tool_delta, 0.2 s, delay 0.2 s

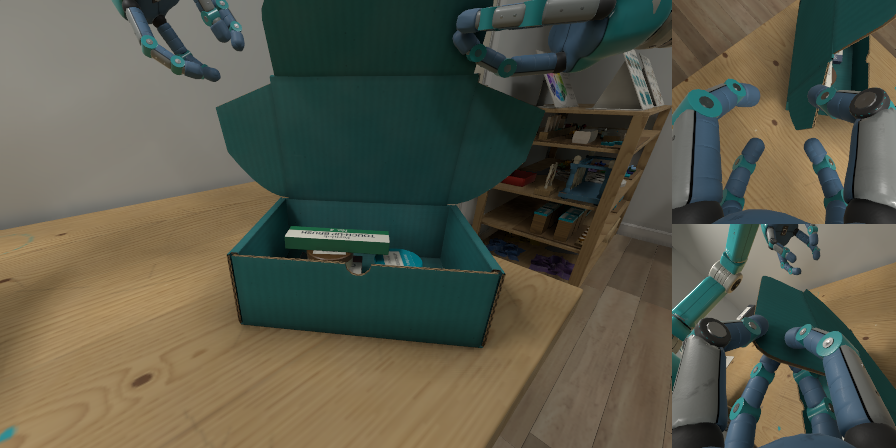R 113 -55 289, -98 6 17, 8 99 12, 21, tips 0 -25 124, 11 0 124, 0 9 124, -10 0 124. L -140 -43 386, 69 72 -2, 51 -51 -69, 53, tips 0 33 123, 33 0 123, 0 -33 123, -34 0 123. Base. Head 5 24. Camera 208, 0 41 91, 100 0 0

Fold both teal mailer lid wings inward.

R485534501505505428479t500520490i475500482m500476482r525500482 L500500500500500500501t500501500i500500500m500500500r500500500 B500500500
